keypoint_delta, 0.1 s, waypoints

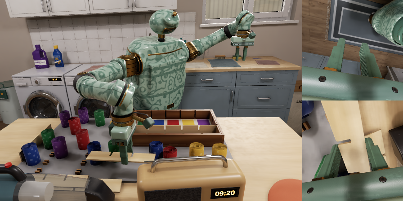R -96 411 562, 0 100 0, -17 0 -98, 43. L 496 240 1188, 0 100 0, -100 0 8, 27. Base. Camera 504, -2 37 93, 100 4 0

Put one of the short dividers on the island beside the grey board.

R521450528491503476505497492 L499500500501500499501500500 B499501499
